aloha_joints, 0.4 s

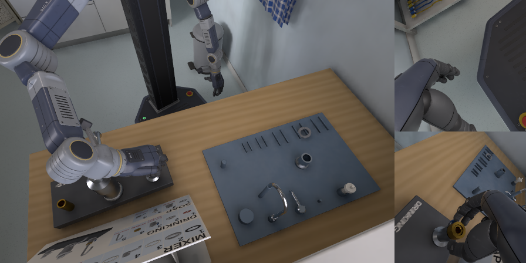R joints 52 74 -82 47 111 -84 -91, 544 -345 910, 0 1 -100, 14 99 1, 33, tips 15 23 125, 24 70 125, 6 70 125, -10 40 66, -21 39 60. L joints -11 -20 14 39 22 -13 -23, 82 239 436, -49 0 -87, -87 0 49, 96, tips 15 12 123, 21 -106 124, 4 -106 125, -13 -107 122, -28 -104 102. Torso joints 601. Base. Camera 812 -362 1505, -41 28 -86, 57 82 0
[-0.191, -0.343, 0.242, 0.685, 0.382, -0.228, -0.399, 1.00, 0.015, 0.012, 0.123, 0.021, -0.106, 0.124, 0.004, -0.106, 0.125, -0.013, -0.107, 0.122, -0.028, -0.104, 0.102, 0.910, 1.298, -1.431, 0.821, 1.930, -1.474, -1.584, 0.34, 0.015, 0.023, 0.125, 0.024, 0.070, 0.125, 0.006, 0.070, 0.125, -0.010, 0.040, 0.066, -0.021, 0.039, 0.060, 0.601, 0.000, 0.000, 0.000]

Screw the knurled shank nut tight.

[-0.186, -0.347, 0.238, 0.690, 0.379, -0.229, -0.397, 1.00, 0.015, 0.012, 0.123, 0.021, -0.106, 0.124, 0.004, -0.106, 0.125, -0.013, -0.107, 0.122, -0.028, -0.104, 0.102, 0.609, 1.379, -1.493, 0.382, 1.939, -1.820, -2.215, 0.35, 0.015, 0.023, 0.125, 0.024, 0.070, 0.125, 0.006, 0.071, 0.125, -0.010, 0.040, 0.065, -0.021, 0.039, 0.060, 0.601, 0.000, 0.000, 0.000]
